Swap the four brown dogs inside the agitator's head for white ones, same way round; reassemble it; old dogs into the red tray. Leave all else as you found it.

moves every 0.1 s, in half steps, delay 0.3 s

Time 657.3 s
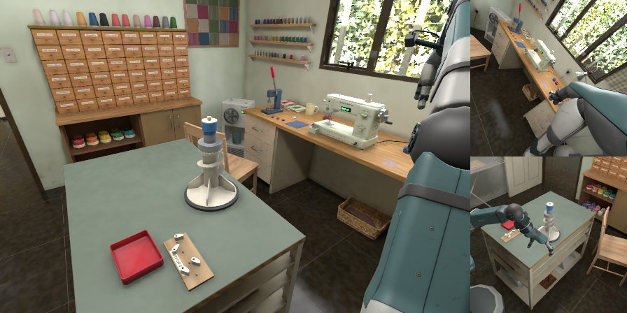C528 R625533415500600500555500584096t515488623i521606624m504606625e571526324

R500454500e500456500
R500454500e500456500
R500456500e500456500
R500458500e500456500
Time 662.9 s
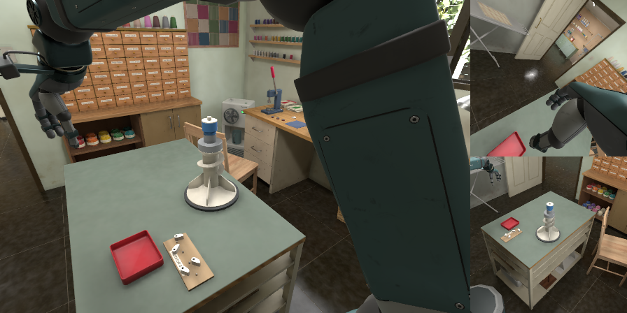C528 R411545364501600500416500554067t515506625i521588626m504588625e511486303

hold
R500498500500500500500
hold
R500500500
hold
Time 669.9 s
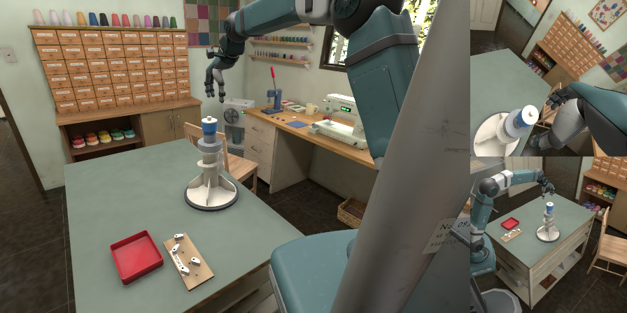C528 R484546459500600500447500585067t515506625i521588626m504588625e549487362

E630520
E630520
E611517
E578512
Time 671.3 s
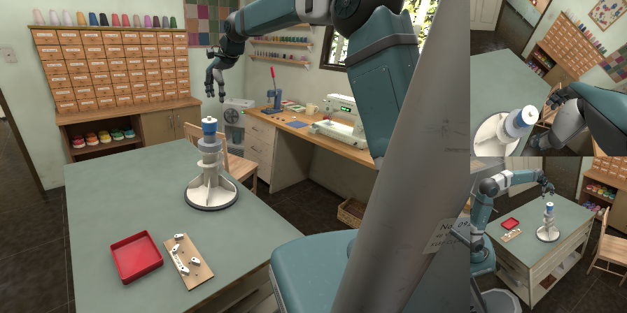C528 R483546459500600500447500585067t515506625i521588626m504588625e549487362

R476548528500498500500
R469558532
R472558531
R482546520
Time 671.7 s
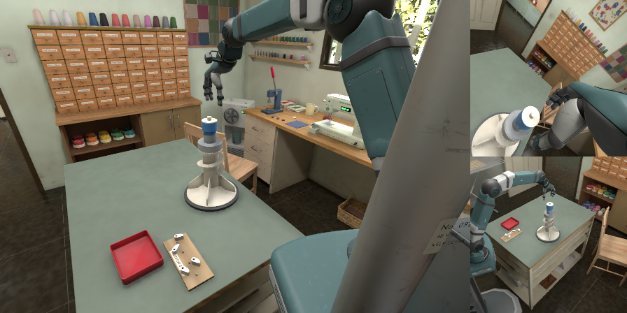C528 R480552463500600500447500584068t515505625i521588626m504589625e546490366

R492530507
R497514501
hold
hold
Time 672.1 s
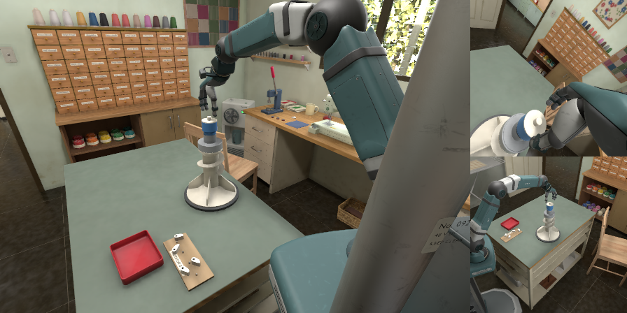C528 R476561467500600500446500584068t515505625i521588626m504589625e542495372

hold
hold
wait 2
R500508500
R500520500
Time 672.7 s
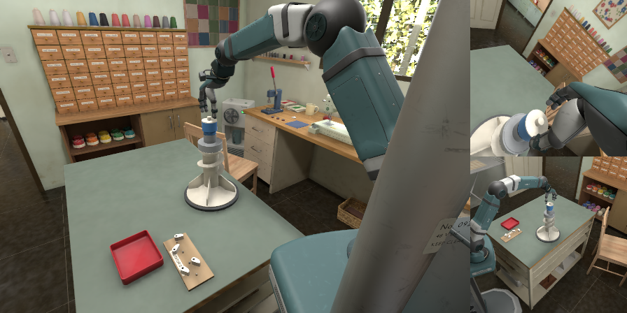C528 R476562467500600500446500584068t515505625i521588626m504589625e542495372

R500536500
R502548501
R502552501
R502546501
R501534498
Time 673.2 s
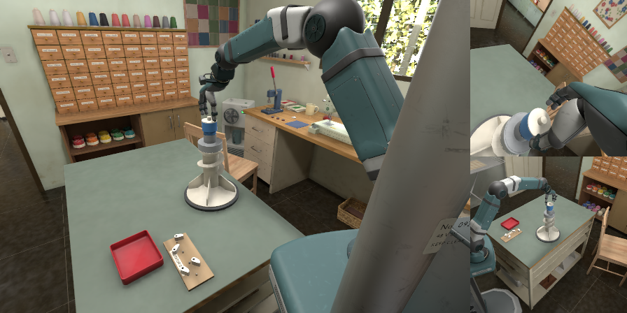C528 R476567467500600500446500584068t515505625i521588626m504589625e542496373

R500522500
R500512500
hold
R502500501
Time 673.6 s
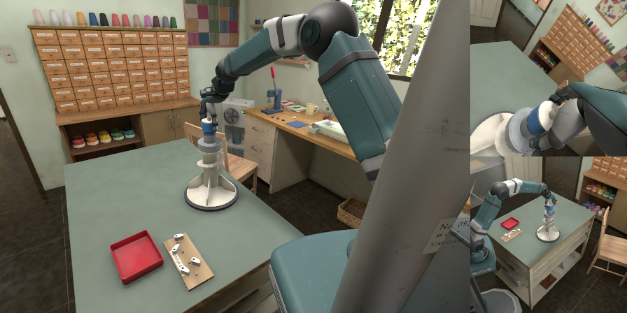C528 R476576467500600500446500584068t515505625i521588626m504589625e541497374

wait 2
R499500497
R500500500
R500498500
Rt500504500i500496500m500495500
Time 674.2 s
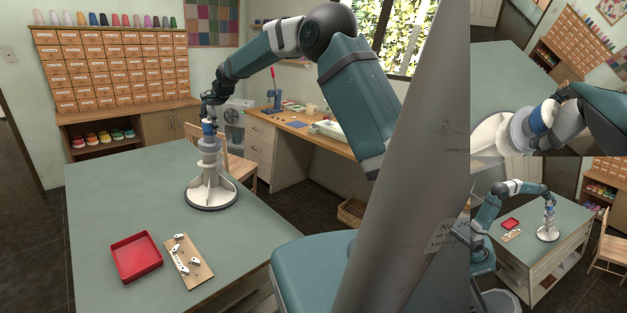C528 R476577468500600500446500584068t515505625i521588626m504589625e541497374

hold
Rt500504500i500496500m500495500
Rt500504500i500496500m500495500
Rt500504500i500496500m500495500
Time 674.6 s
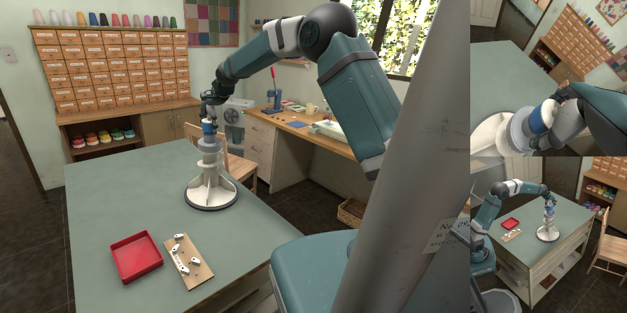C528 R476577467500600500446500584065t515507625i521586626m504586625e541497374

Rt500504500i500495500m500495500
Rt500504500i500495500m500499500
Rt500505500i500497500m500498500
R501500498t501519497i500488498m500493498
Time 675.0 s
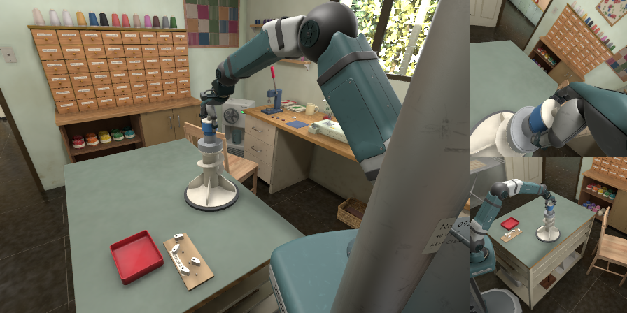C528 R476577467500600500446500584055t515511625i521582626m504581625e541497374

Rt502532493i499480496m500488497
Rt503536491i499476495m500487497
Rt503537490i499474495m501485497
Ri499474494
R500494500
R500486500i499475494
R500478500
R501470498
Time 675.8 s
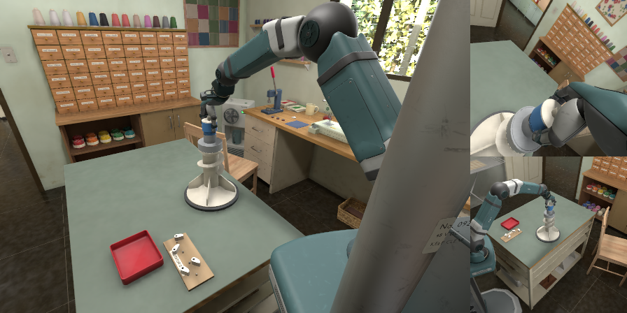C528 R476577467500600500446500584050t515515625i522579625m504579625e541497374

R502466496
R500478500
R499488502
R502494501
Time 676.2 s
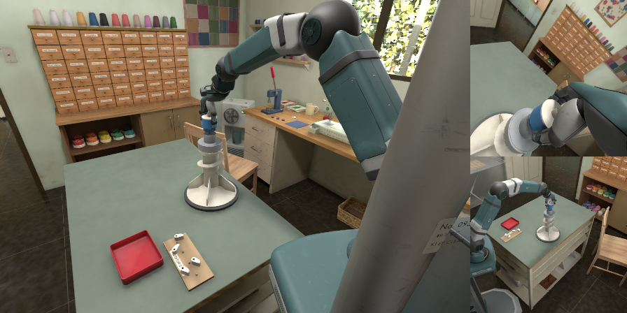C528 R476572467500600500446500584050t515514625i522579625m504579626e541496373

hold
hold
hold
hold
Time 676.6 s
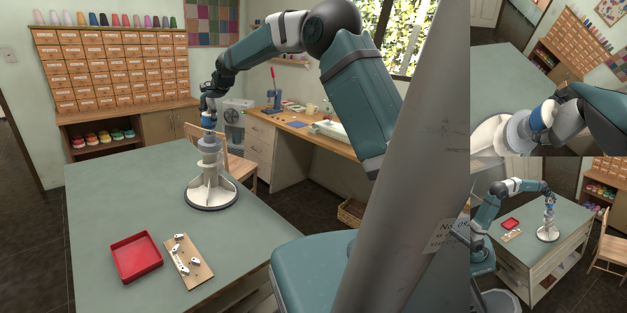C528 R476570467500600500446500584050t515514625i522579625m504579626e542496373

R491498491500498500500
R478498481500494500500
R455502464500490500500
R433510449500486500500
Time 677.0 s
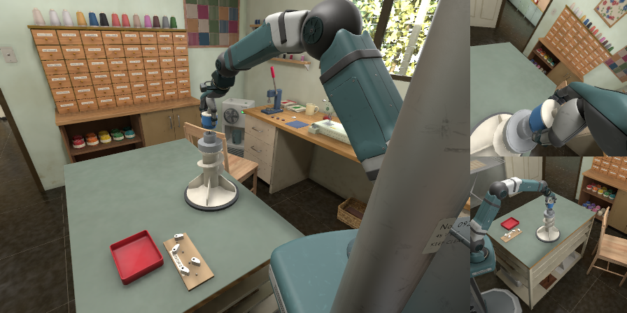C528 R476570467500600500446500584050t515514625i522579625m504579626e541496373

R416530434500482500500
R408554428500480500500
R412580432500482500500
R419598438500484500500
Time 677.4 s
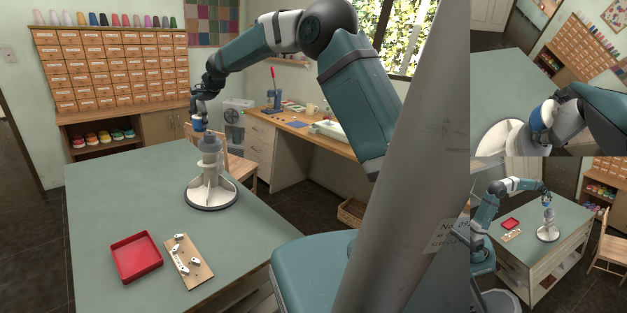C528 R464573458500600500438500579050t515514625i522579625m504579626e537496370

R424604440499484502500
R425606438500484500500
R425606438500484500500
R424608440499486502500
